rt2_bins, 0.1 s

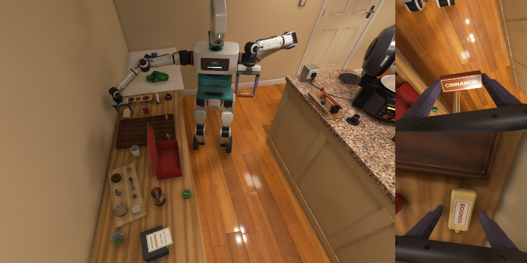R 311 -729 31, -24 -6 -97, 26 -97 0, 90. L 422 210 371, 25 0 -97, 0 100 0, 98. Base. Camera 1440 65 1090, -67 -11 -73, -13 99 -3

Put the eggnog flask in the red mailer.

0 128 128 125 128 128 128 155 128 128 128 128 128 128 66 128 128 128
